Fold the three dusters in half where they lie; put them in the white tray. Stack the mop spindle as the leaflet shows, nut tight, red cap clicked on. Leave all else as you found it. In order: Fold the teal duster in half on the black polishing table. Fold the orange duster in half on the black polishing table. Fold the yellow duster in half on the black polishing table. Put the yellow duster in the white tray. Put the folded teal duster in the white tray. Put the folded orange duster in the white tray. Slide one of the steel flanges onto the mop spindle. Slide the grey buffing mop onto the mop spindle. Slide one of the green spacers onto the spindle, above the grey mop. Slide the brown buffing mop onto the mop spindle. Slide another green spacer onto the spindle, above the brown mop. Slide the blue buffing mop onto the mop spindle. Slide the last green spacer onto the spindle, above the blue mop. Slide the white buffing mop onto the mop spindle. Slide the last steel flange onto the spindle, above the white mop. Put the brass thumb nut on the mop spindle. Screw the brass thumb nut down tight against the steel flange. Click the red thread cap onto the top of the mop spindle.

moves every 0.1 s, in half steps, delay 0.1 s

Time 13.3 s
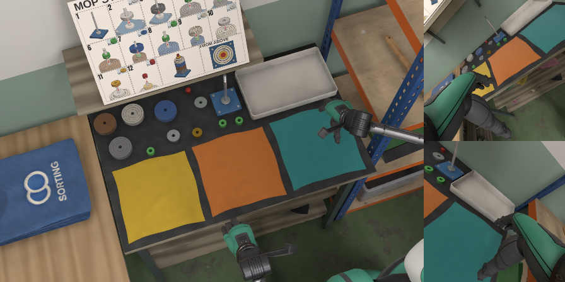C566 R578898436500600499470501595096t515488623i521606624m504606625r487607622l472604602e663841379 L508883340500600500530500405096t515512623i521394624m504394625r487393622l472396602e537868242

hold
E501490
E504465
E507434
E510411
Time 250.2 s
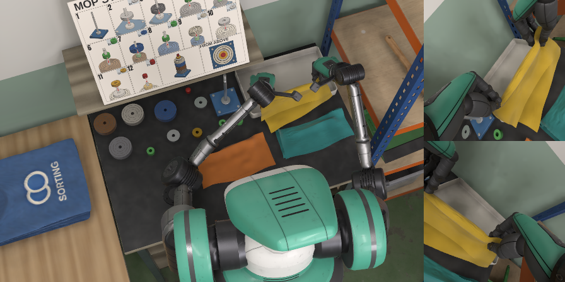C566 R572900476500600499459501591000t515541625i524552626m504551626r488547622l472549609e599891384 L529898464500600500486500401000t514457624i521451625m503449627r487453621l473451609e464876386

R492528531497500497500 L490530537
R490526530 L490530537
R490524530496500499500 L490528537
R490526528496500499500 L488526536502500501500
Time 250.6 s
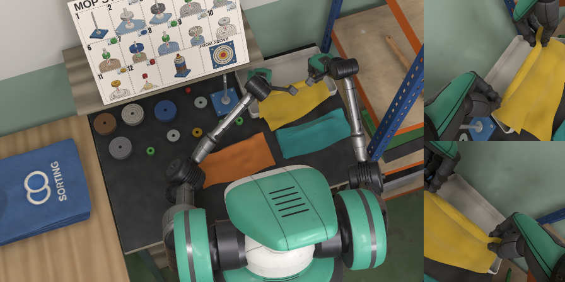C566 R570906483501600496459504591000t515541625i524552626m504551626r488547622l472549609e596888388 L527905472500600499486499401000t514457624i521451625m503449627r487453621l473451609e467875387

R490524528494500498500 L489526534
R490524528494500498500 L491526535
R490522528495500497500 L489526534504500501500
R491522527495500497500 L489524532
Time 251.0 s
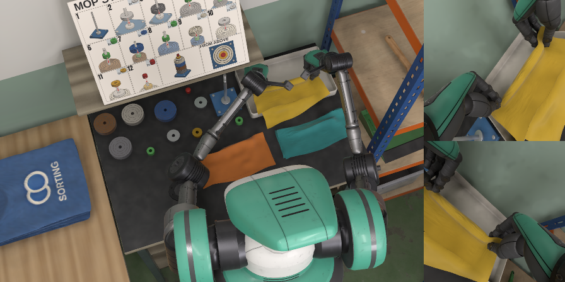C566 R568911489502600492459509591000t515541625i524552626m504551626r488547622l472549609e592883393 L525910480500600500486500401000t514457624i521451625m503449627r487453621l473451609e470873389

R491520527496500499500 L490522530
R491520525496500499500 L492520531502500501500e511478511
R491520525496502499500 L492518529504500501500e507474512
R492520523496502499500 L490516528e510472511
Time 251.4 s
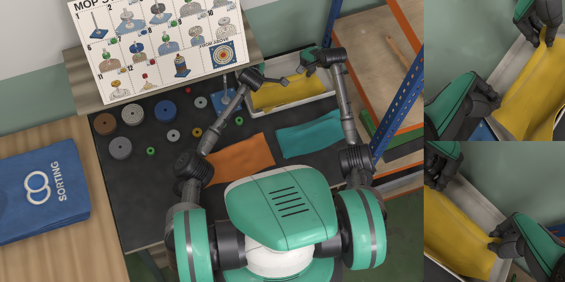C566 R566916494504599487459513590000t515541625i524552626m504551626r488547622l472549609e588877398 L523915487499600502485502401000t514457624i521451625m503449627r487453621l473451609e473869391

R492518523497500497500 L491516525e514474510
R494516521497500497500 L494514523504500501500e516476508
R493514519 L497512520e519480507
R494510515498500499500 L495510517e520482503
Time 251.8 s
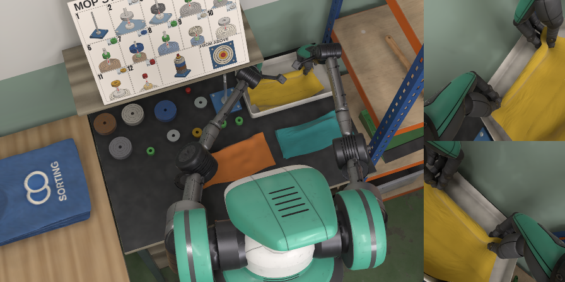C566 R564920499505599484460516590000t515541625i524552626m504551626r488547622l472549609e583869403 L521919493498600504485504401000t514457624i521451625m503449627r487453621l473451609e477864393

R496506507 L495506509e514490502
L497500503
hold
hold
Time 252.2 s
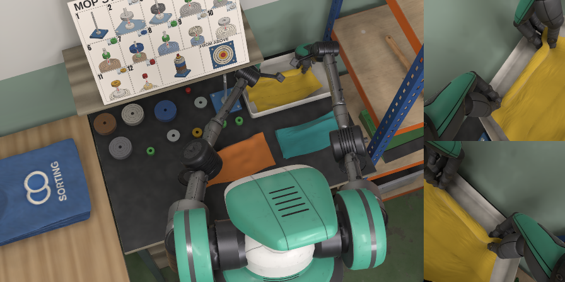C566 R564921500505598483460517590000t515541625i524552626m504551626r488547622l472549609e582865404 L520920495498600504485504401000t514457624i521451625m503449627r487453621l473451609e479862393

R503502503504500501500 L503500503504498501500
R505502505506500502500 L502500507508498502500
R504502507508500502500 L504500509510500503500
R502502507508500502500 L502500509510500503500e499494502
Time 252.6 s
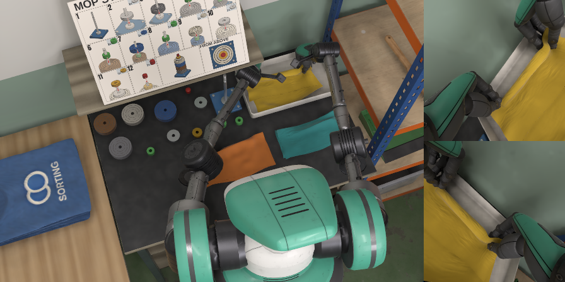C566 R564922501505599486460514591000t515541625i524552626m504551626r488547622l472549609e583867404 L520920496497600508486508401000t514457624i521451625m503449627r487453621l473451609e479863393

R502504507508500502500 L504502507508500502500e501492502
R502502507508500502500 L502500509508500502500e501494502
R503502505 Le502498501
hold
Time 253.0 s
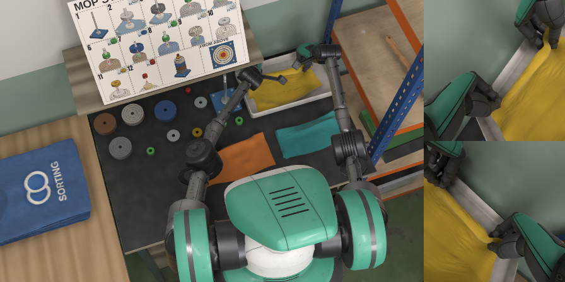C566 R565923503503600492460509591000t515541625i524552626m504551626r488547622l472549609e583869403 L521920498496599514486513402000t514457624i521451625m503449627r487453621l473451609e479861393

hold
hold
R498498501 L500498500
R495498503499500502500t501513495i497494497m500499498r499506501l499506501 L498498501498500499500t502489495i499503498m501503497r499494501l498494501
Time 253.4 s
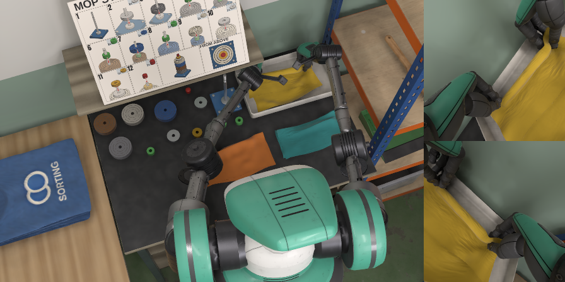C566 R565923503503600492460509591000t515541625i524552626m504551626r488547622l472549609e583868403 L521920498496599514486513402000t514457624i521451625m503449627r487453621l473451609e479861393

R495496505t500494499i498509500m500512500r499514501l498516502 L498496501t501508500i500487502m500485501r499486501l498485501
R497494505502500501500t500478500i498522500m500522500r499523500l500527500 L498494501t501521500i501479501m501477498r499477501l500477501e495490503
R498488506504500501500t500474500i499522499m501519500r500525500l501521499 L498492499t500526501i501478500m501481499r500478500l501479499e491490504
R499488504506500502500t500482500i499515499m500514499r501515499 L500488500i500484499r501486499e493492502
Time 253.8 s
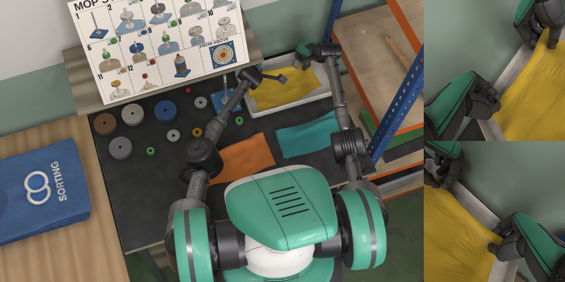C566 R564922505502600492460508591023t515529625i522567626m504567626r487566622l471571611e583867404 L520919498496599513486512402021t515470624i522435627m504433626r486435622l471432611e479860394

R499486504506500502500t500493500m500506499r501507499l501505499 L502488499t500508500i499492499m500493499r501491500l501492499e491492504
R499488502506500502500t500499500i500501500 L501488496m500496500r501495500e487492503
R499488502506500502500 L499488498m500498500
R500486500508500502500 L501486496r500499500
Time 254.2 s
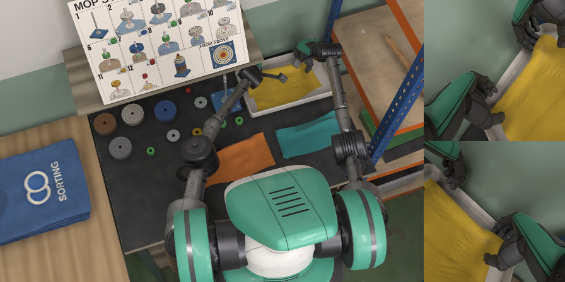C566 R564919506501600497460503591044t515517624i521576625m504576625r488577621l472579609e584870402 L521917498496599513486512402044t515483624i521424625m504423626r487423622l472421610e477858395

R501488498505500503500 L503488497
R501488498505500503500 L501488496
R501486498506500502500 L501492496
R501488496506500502500 L502492494
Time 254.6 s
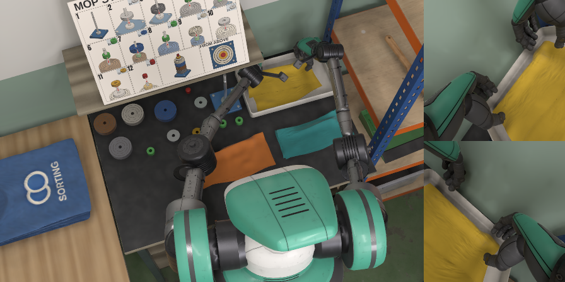C566 R564916506499600501460498591044t515517624i521576625m504576625r488577621l472579609e586873400 L521915497496599513486512402044t515483625i521424625m504424626r487423622l472421610e475858395

R501486496506500502500 L502492494e485494502
R502488494506500502500 L502492492e485494502
R501488496506500502500 L502492492e485496500
R501488496505500503500 L502492492502500501500e485498500
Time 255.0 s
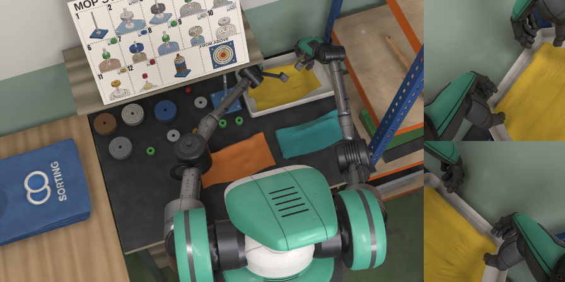C566 R564914505498600506460494591044t515517624i521576625m504576625r488577621l472579609e587877398 L521913496496599513486512402044t515483625i521424625m504424626r487423622l472421610e472857395

R502490494505500503500 L502494492
R502490492506500502500 L502494492
R502490492506500502500 L502496492
R502492494506500502500 L502498492
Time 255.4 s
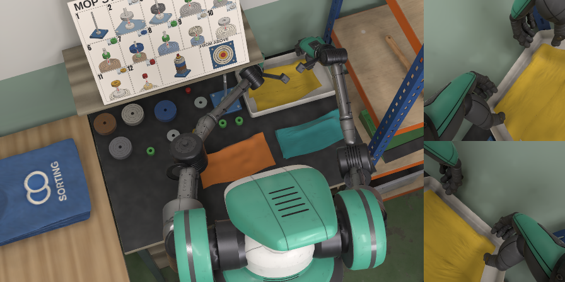C566 R564911504496599510460489591044t515517624i521576625m504576625r488577621l472579609e589880396 L522912494496599514486513402044t515483625i521424625m504424626r487423622l472421610e470857395

R502492494 L502498492502500501500
R502494494504500501500 L502498494
L501498496
R501498498
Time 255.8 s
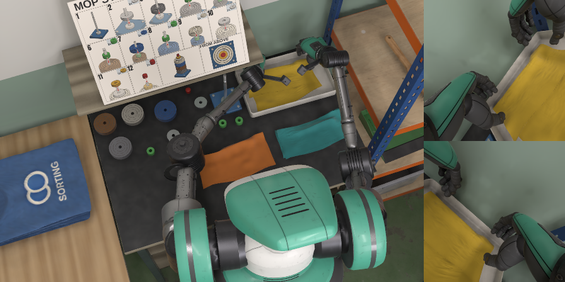C566 R565910503496599513460486591044t515517624i521576625m504576625r488577621l472579609e590882394 L522912493495599515486514402044t515483625i521424625m504424626r487423622l472421610e468857395

hold
hold
R499502496500496500500t500503500i500497500m500498500r500498500l500497500 L499502496t500497500i500503500m500503500r500503500l500501500
R498502493502492499500t500505500i500495500m500492500r500492500l500495500 L498504491502500501500t500494500i500508500m500506500r500509500l500507500
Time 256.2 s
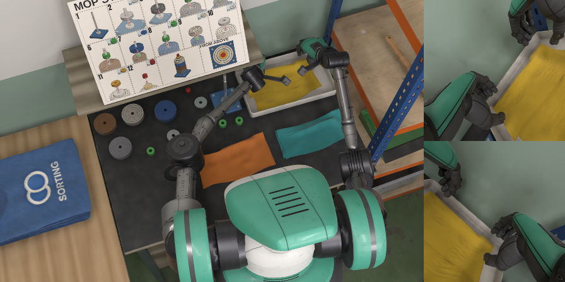C566 R564910503495599513459486590042t515518624i521576625m504576625r488577621l472578609e590883394 L522912493495599515486514402043t515482625i521424625m504424626r487423622l472421610e468857395

R498504491504490499500t500505500i500495500m500493500r500490500l500495500 L497506489504500501500i500505500r500505500l500510500
R499508489506490500500t500504500i500495500r500495500l500495500 L497508489506500502500t500495500i500505500m500506500r500505500l500504500
R499512489506490500500t500504500i500495500m500496500r500497500l500495500 L496510491t500496500i500504500m500505500r500504500l500504500
R498514491504490501500i500496500 L498512491504502501500t500499500i500501500m500501500
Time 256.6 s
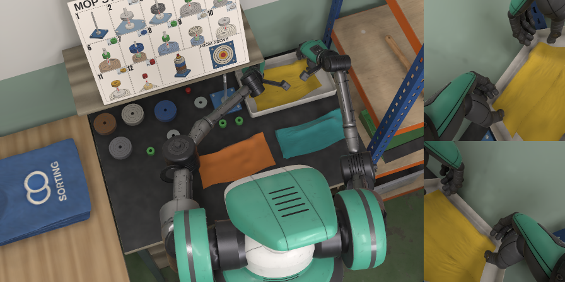C566 R564912501495598517452483586030t515524624i521569625m504568625r488568621l472571609e591885392 L522914491495598518486517403029t515476625i521432625m504432626r487431622l472429610e464859394

R498516493504492501500t500501500i500499500m500501500 L498516493t500494498i500503499m500502499
R498520493504494499500t500505499i500497499m500499500 L500518494502500501500t500498500i500501500m500501500
R498522493502496501500t500501500i500499500m500499500 L499516496t500495499i500503499m500502499
R499522496502496501500t500504500i500498500m500499500 L501516498t501489498i500506499m500503499
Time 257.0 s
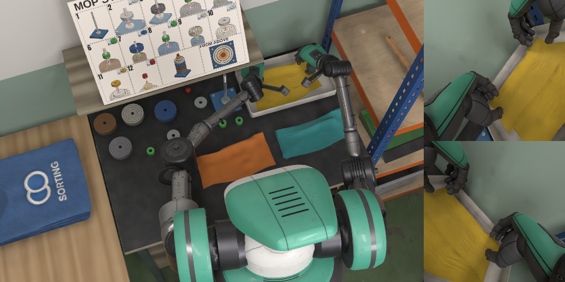C566 R564916500494598519448481583023t515527624i521566625m504567625r488567621l472569609e592887390 L521918490494598520485519403023t515472624i521434625m504434625r487433622l472431610e463861394

R501524498t501510498i500494499m500497499 L500518500t500501500i500500501m499500500
R500526500t500500501i500501500m501500500 L500520500
R500524500t499497501m500500501 L501518498i500497501
R500522500m500501501 L501516498m500499500
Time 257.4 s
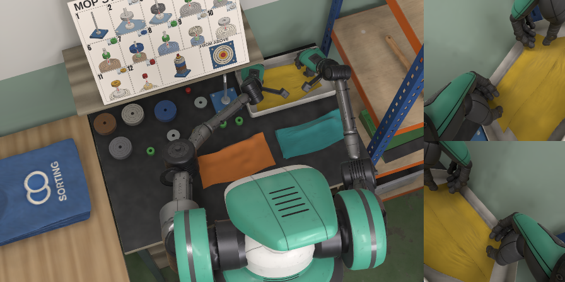C566 R564922499494598520448480583021t515530624i521565625m504566625r488567621l472569609e592888389 L521922490494598520485518403022t515472624i521434626m504434625r487433622l472431610e465863393

R500512500 L500508500
Rt500499500
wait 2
R501500498 L500500500
R500502500 L500502500
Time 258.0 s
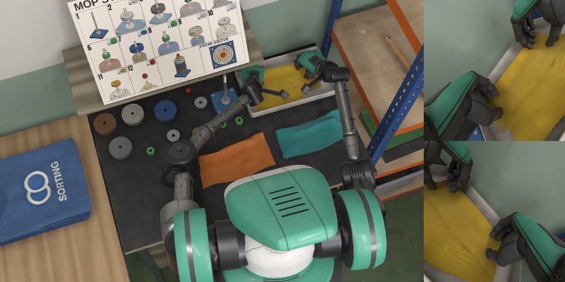C566 R564923499494598520448480583023t515528625i521566625m504566626r488567621l472569609e592888389 L521923490494598520485519403024t515473624i521434626m504433625r487433622l472431610e465863393

R500502500
L498502499
R500502500 L498504499t500500501
R500504500
hold
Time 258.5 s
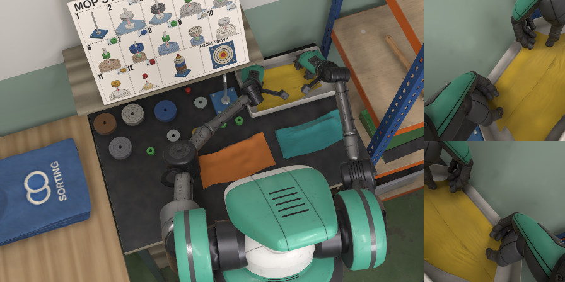C566 R564924499494598520448480583023t515528624i521566625m504566626r488567621l472569609e592888389 L521923490494598520485519403023t515472624i521434626m504433625r487433622l472431610e465863393

Rt500499500 L499504502
hold
Lt500501500
Lt500501500
L501504498
R501504498 L502504494t500502500
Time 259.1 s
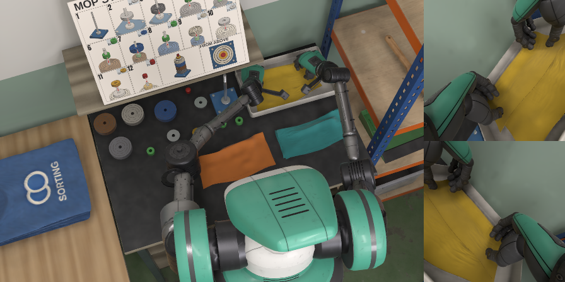C566 R564924499494598520448480583023t515528624i521566625m504566626r488567621l472569609e592888389 L521923490494598520485519403023t515472624i521434626m504433625r487433622l472431610e465863393

R503504497t501498500 L505504491t500502500
R503502495 L506504487
R504502493 L508504486
R506504493 L508504484t501504501
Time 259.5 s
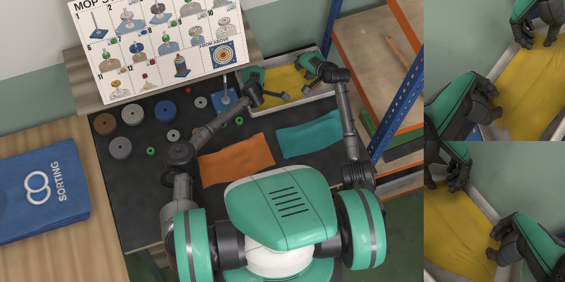C566 R564924499494598520448480583022t515529624i521566625m504566626r488567621l472569609e592889388 L522923488494598520485519403022t514471624i521434626m504433625r487433622l472431610e464864393

R506504493 L508506484t501505501
R506504493t500496501 L508506484
R505504495t500495501 L508506486t502506501
R503504495 L507506487
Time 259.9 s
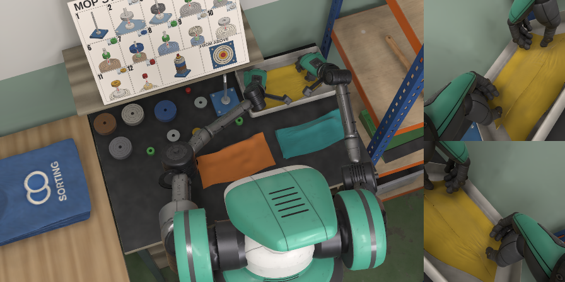C566 R565924497494598520448480583021t516530623i521566625m504566626r488567621l472569609e593890387 L524923485494598520485519403021t513470624i521434626m504433625r487433622l472431610e463865392

R503504497t500493502 L505506491t503507502
hold
R502504499t500493502 Lt503508502
Rt499493501 Lt503509502
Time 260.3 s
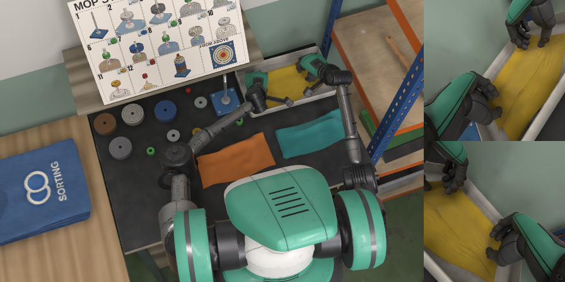C566 R565924497494598520448480583022t515529624i521566625m504566626r488567621l472569609e593890386 L524923483494598520485519403021t514470624i521434626m504433625r487433622l472431610e462865392

Rt499493501
Rt499492501 Lt504510501
R504506499 L503506495t504510501
R505506497 L505506489
R508506494 L506506487498500499500
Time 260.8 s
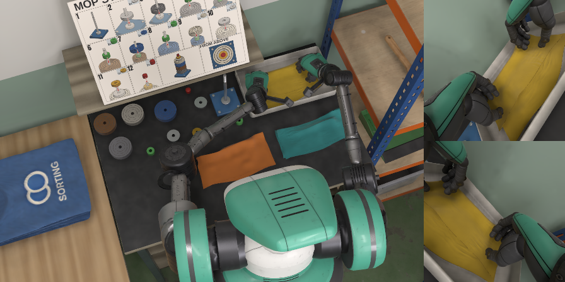C566 R565924497494598520448480583023t515528624i521566625m504566626r488567621l472569609e593891386 L525923483494598520485519403024t516473624i521434626m504433625r487433622l472431610e462865392

R508506492 L507506487
R508506494 L508506486496500499500
R506506493t500492501 L508508484t502507502
R506506491 L508508484
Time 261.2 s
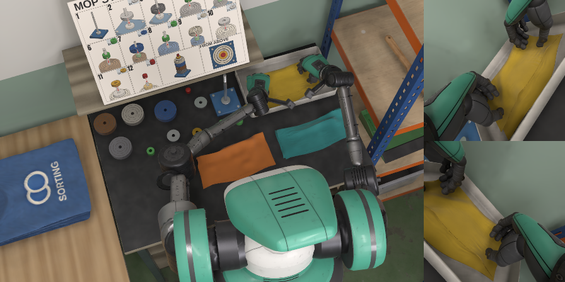C566 R566924495494598520448480583023t515528624i521566625m504566626r488567621l472569609e594891385 L526923480495598518485517403025t516474624i521434626m504433625r487433622l472431610e461865392

R508506492498500499500 L510506484498498499500
R508506492 L508508484496498501500t502507501
R506506491 L510508484496500499500
R506506493 L510506484
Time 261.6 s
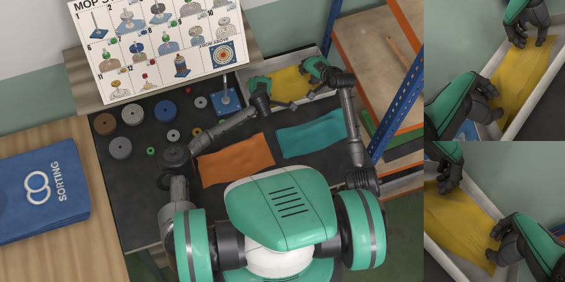C566 R568924494494598519448480583024t515527624i521566625m504566626r488567621l472569609e595892384 L528923477494598517485516402024t515473625i521434626m504433625r487433622l472431610e461866392

R506506493 L508506484498500499500
R506506493 L506508487t502506501
R505506495 L505508489496500499500
hold
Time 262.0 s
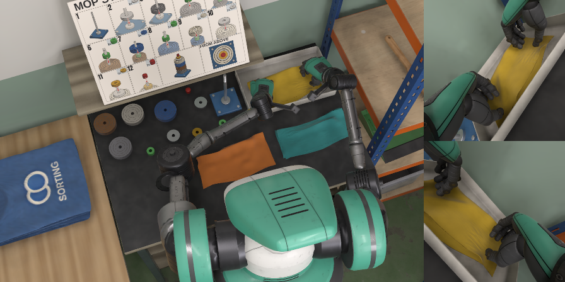C566 R568924493494598519448480583024t515527624i521566625m504566626r488567621l472569609e596893383 L529923475495599515485514402025t515474625i521434626m504433625r487433622l472431610e460866391

Lt502505501
hold
Rt499494502
R502504499t499490501i500503500m500504499r500503500l501503500 L502504499t501508500i500497499m500498500r500497500l500497500
R502492499498502499500t500483501i500509500m500509500r500509500l501509500 L502492501t501515500i500492500m500492500r500492500l500492500
R502478499496504501500t500480500i500510500m500510500r500510500l500510500 L499478502t501519500i500489500m500490500r500490500l500489500
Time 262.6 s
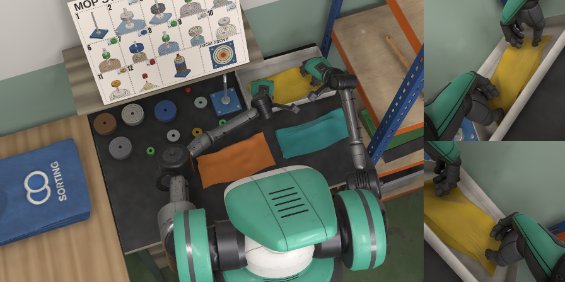C566 R569923493494598519448481583034t515521625i521570625m504570625r488571621l473573609e596893383 L529923474495599514485513402034t516479625i521431625m504430625r487430622l472428610e460866391

R502464501496506501500t500483499m500507500 L499466502498500499500t500512499
R502458501496508499500t500499499 L500460500t499500500
R502456492494510498500t500507499 L500458494496500499500t499494500
R504456485492512500500t500509500 L504458486495502497500
